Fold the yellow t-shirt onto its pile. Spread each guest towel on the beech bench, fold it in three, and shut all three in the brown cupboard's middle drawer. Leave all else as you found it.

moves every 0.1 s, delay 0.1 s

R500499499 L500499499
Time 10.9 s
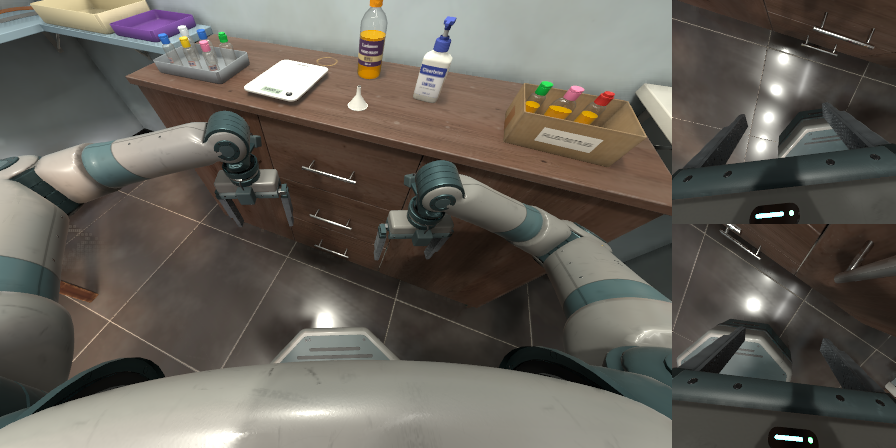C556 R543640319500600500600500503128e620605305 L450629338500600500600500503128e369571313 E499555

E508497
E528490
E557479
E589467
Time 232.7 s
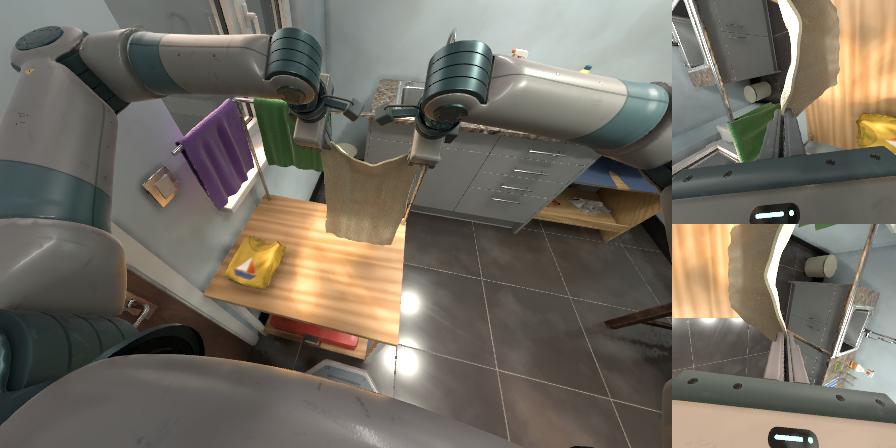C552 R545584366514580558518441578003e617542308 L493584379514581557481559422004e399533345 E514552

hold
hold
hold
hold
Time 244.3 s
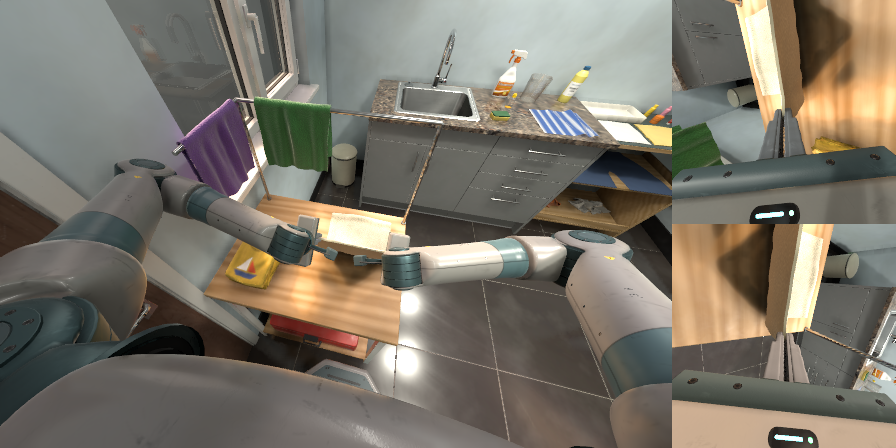C552 R540655339515579560518438576003e614595299 L483655353515578560481562424004e395585339 E514552

R493527471498500500500 L493527471498500501500
R494527471 L493527471e502520492
R494527471498500500500 L494527472498500501500
R494528472 L494527472
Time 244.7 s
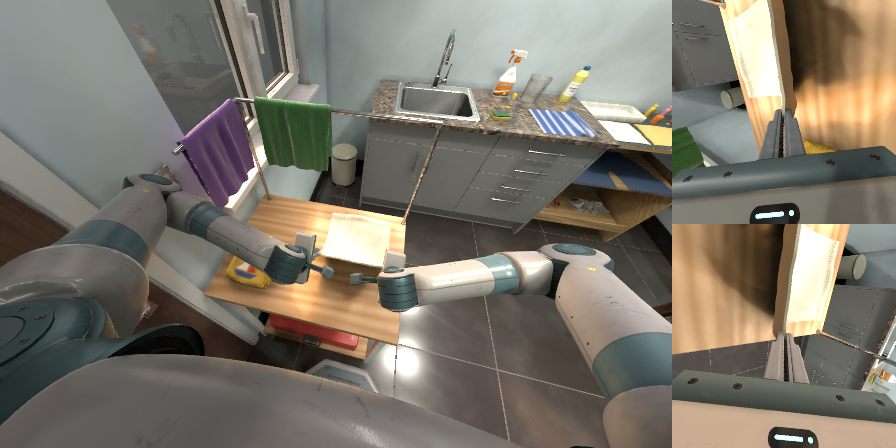C552 R538665330514580558518440578003e611605296 L481665344515580558481560423004e395594335 E514552

R494528472498500501500 L494527472
R494528472e493520489 L493528472499500500500
R494528472 L494528472499500500500
R494528472498500500500 L494528472
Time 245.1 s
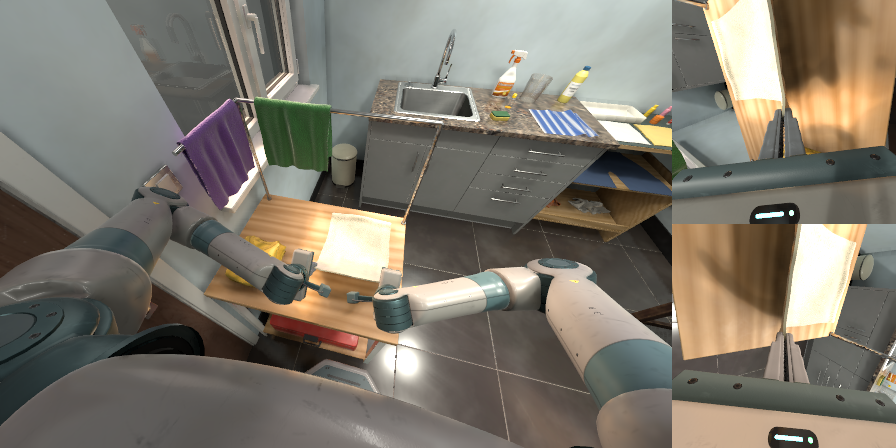C552 R536673322514581557519441579003e610610293 L479673336514581558481559422004e395600332 E514552

R494528472 L494528472498500501500
R494528473 L493528473e502519488
R494529473499500501500 L493529473e502519488
R494529473499500501500 L493529473499500500500e502518488
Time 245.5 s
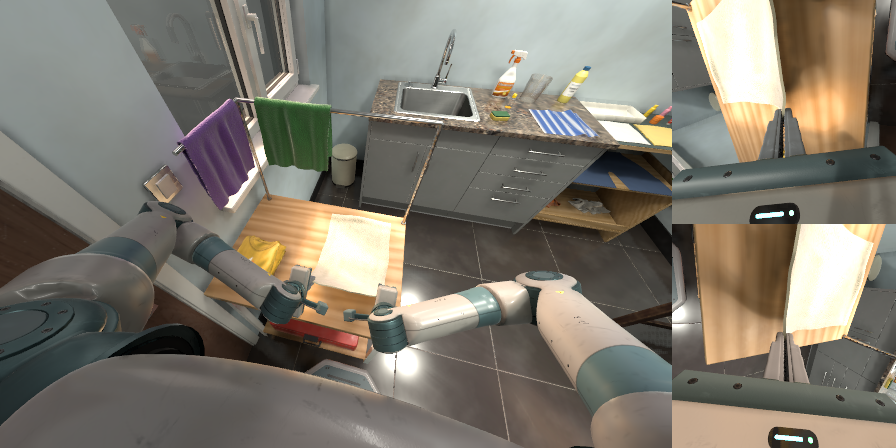C552 R534682314514582556519442579003e607617289 L477682328514581556481558421004e395607328 E514552

R494530474498500501500 L494529474499500500500e502519487
R494530474 L494530474
R495530475 L495530475499500500500
R496527478e492515487 L495528478
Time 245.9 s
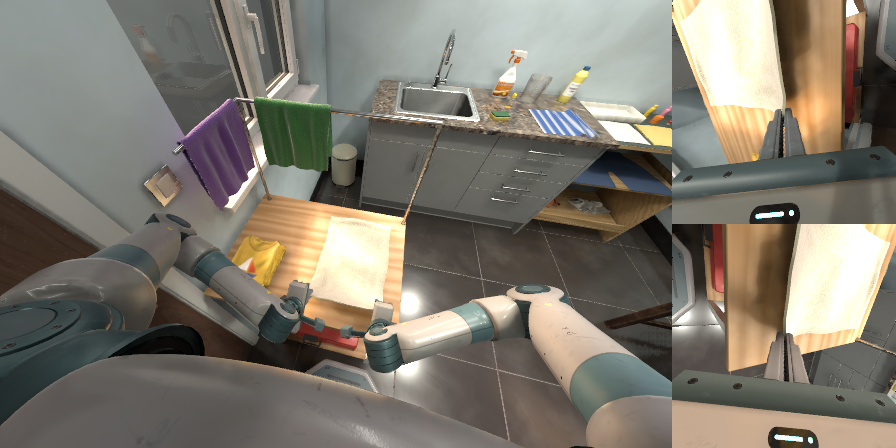C552 R532693305514583555519444580003e604625283 L475693319514582556481557420004e396615322 E514552

R496525481e493513489 L496524481
R497519485e494509492 L496519485
R498515489 L497514489
R499508493
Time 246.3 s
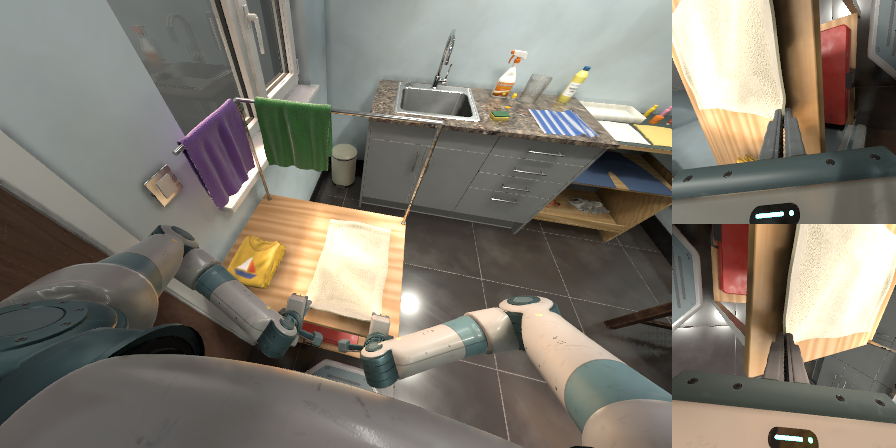C552 R531701300514583555519444580003e602629280 L474701314514582555481557420004e396619319 E514552

hold
hold
hold
hold
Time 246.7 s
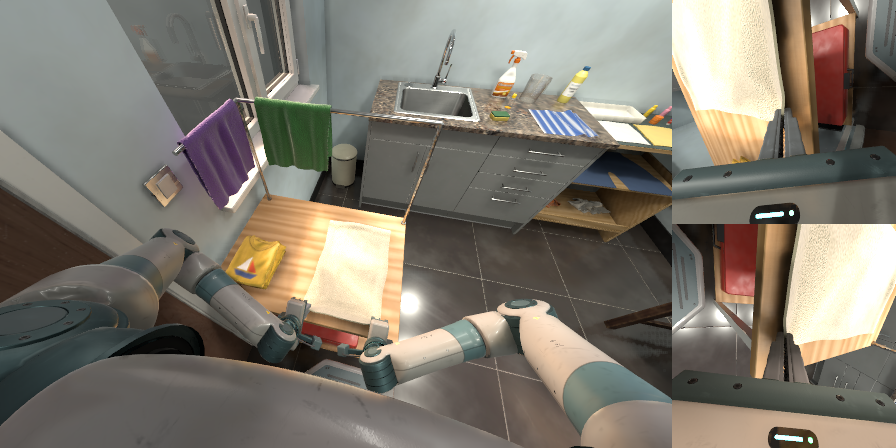C552 R530702299513583555519444580003e602629279 L473702313514582555481557420004e396620318 E514552

hold
L500500499
hold
L501500500
hold
hold
L500500499
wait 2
R499498498500500500510 L499498497500500501506
R499496496500501500522 L499496495499500501521
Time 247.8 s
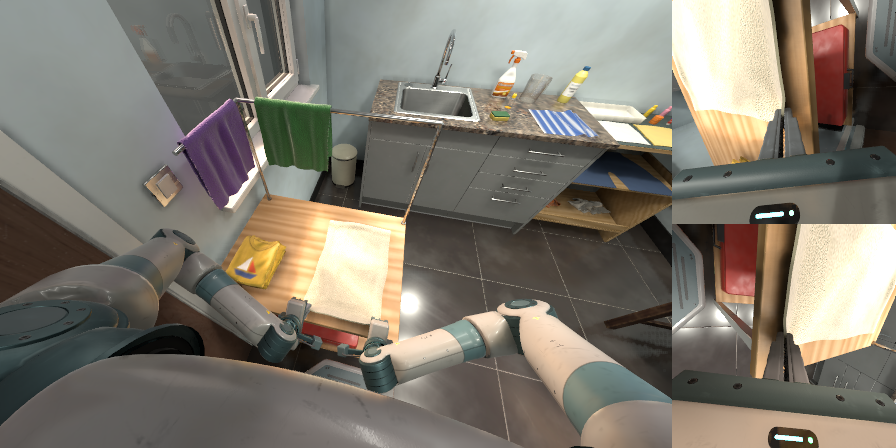C552 R530702299513583555519444580013e602629279 L473703313514582555481557420010e396620318 E514552

R497494493499501500500 L498494492
R496493489498501501504 L497492488497500501504
R495494484496500501500 L496493483495500502500
R495494480493500502503 L495494479493500502503e499497502
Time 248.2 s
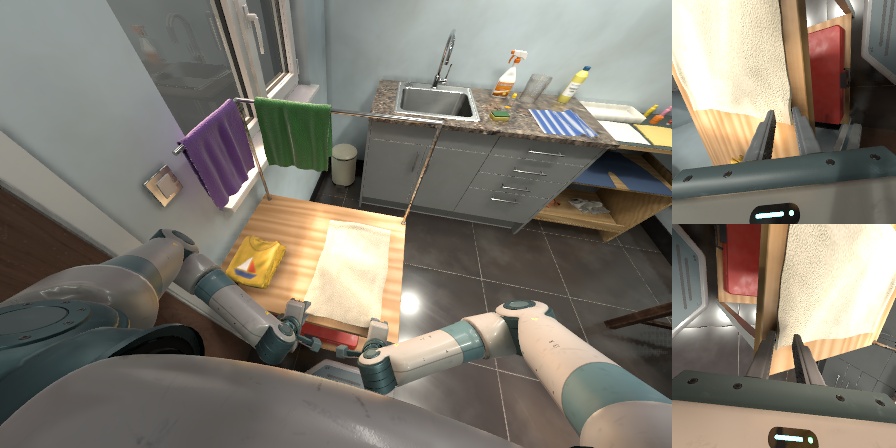C552 R529701296513584553520445581029e601630278 L472701310513584553480554418029e396620318 E514552

R496495481491500502500 L496494480491500503500
R497494484490500503500 L497493484490500503500
R498490490488500503500 L498490491488500503500
R499487495487500503500 L499487495487500503500
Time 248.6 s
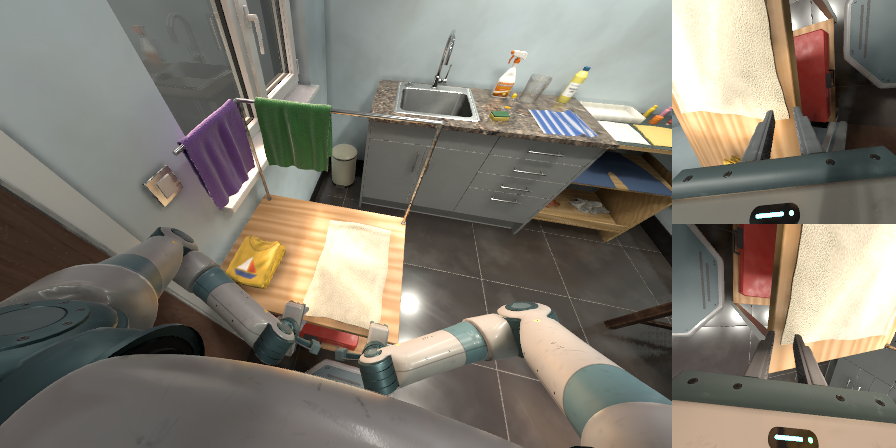C552 R528699291511588545521453586032e602630278 L471699305511589545479547414032e396619319 E514552

R500484499487500504500e511482514 L500485499486500503500
R500484501486500504500e512481514 L501484501486500503503
R501486503486500504500e513481513 L502486502486500503500
R501490503486500504500e512482511 L502490503486500504500
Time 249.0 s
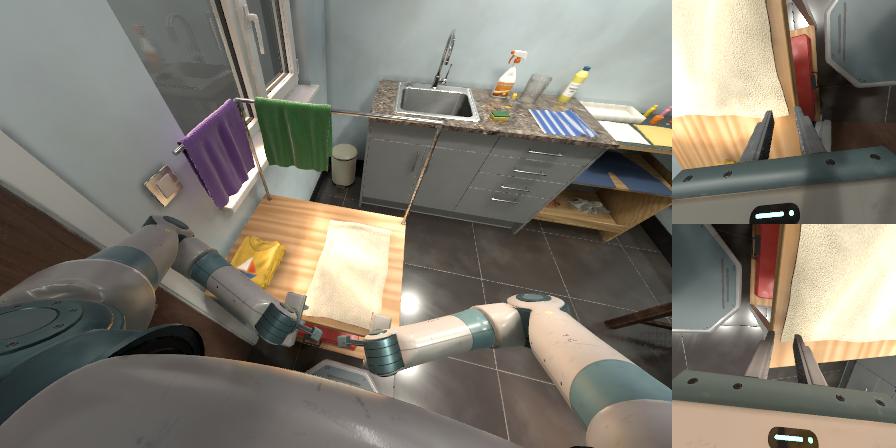C552 R528694291507595530523469592032e606624282 L471694305507595530477531408035e394611325 E514552

R502494505487500503500 L502494505486500504500
R502498507487500503500 L502497508487500504500
R504500511487500503500 L502499511487500503500
R504501513487500504500 L503500513487500503500
